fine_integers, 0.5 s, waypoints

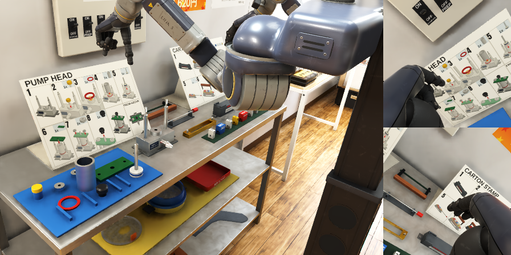R 446 -353 351, 0 0 -100, 100 0 0, 96, tips 15 -12 123, 21 106 124, 4 106 125, -13 107 122, -28 104 102. L 582 125 362, 0 0 -100, -100 0 0, 69, tips 15 11 123, 16 -103 124, 7 -44 75, -10 -40 67, -21 -38 62. Base. Camera -182 752 643, 53 -71 -46, -78 -63 7
44593,-35344,35112,-22187,-22182,-20,9600,1494,-1202,12307,2112,10563,12425,394,10632,12533,-1255,10667,12163,-2814,10435,10223,58226,12472,36239,-22207,22212,61,6940,1519,1070,12345,1555,-10344,12444,654,-4396,7456,-1032,-4002,6683,-2117,-3813,6216,0,0,0

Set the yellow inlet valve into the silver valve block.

44610,-35288,35122,-22197,-22192,-11,9600,1492,-1200,12307,2112,10562,12425,393,10631,12533,-1256,10666,12164,-2815,10434,10224,58424,20181,29611,-21768,22166,427,3378,1532,-1433,12438,1559,-7900,12531,624,-4396,7516,-1049,-4000,6636,-2072,-3861,5926,-13,19,0
